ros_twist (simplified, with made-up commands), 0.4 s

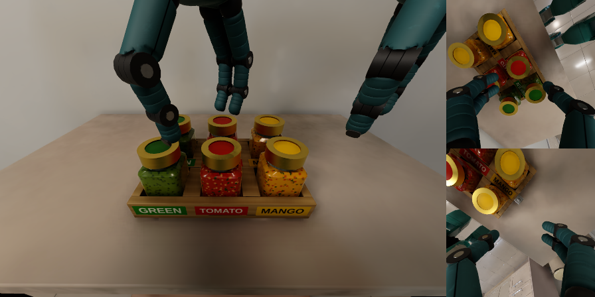R 356 -161 136, -1 -1 -100, 69 -72 0, 71, tips 0 -45 145, 12 43 147, -12 43 147. L 353 20 134, 0 0 -100, -81 58 0, 73, tips 0 46 146, 12 -44 147, -12 -44 147. Base. Head 0 35. Camera 196 -1 194, 82 0 -57, 0 -100 0

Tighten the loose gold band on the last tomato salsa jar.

right_twist: {linear: {x: 0.000, y: 0.000, z: 0.000}, angular: {x: 0.00, y: 0.00, z: 0.00}}
right_gripper: {position: 0.072}
right_thumb: {thumb_x: 0.000, thumb_y: 0.000, thumb_z: 0.000}
right_index: {index_x: 0.000, index_y: 0.000, index_z: 0.000}
right_middle: {middle_x: 0.000, middle_y: 0.000, middle_z: 0.000}
left_twist: {linear: {x: 0.037, y: 0.133, z: 0.105}, angular: {x: 0.01, y: 0.01, z: 0.42}}
left_gripper: {position: 0.074}
left_thumb: {thumb_x: 0.000, thumb_y: 0.000, thumb_z: 0.000}
left_index: {index_x: 0.000, index_y: 0.000, index_z: 0.000}
left_middle: {middle_x: 0.000, middle_y: 0.000, middle_z: 0.000}
cmd_vel: {linear: {x: 0.000, y: 0.000}, angular: {z: 0.000}}
head: {pan: 0.00, tilt: 0.00}
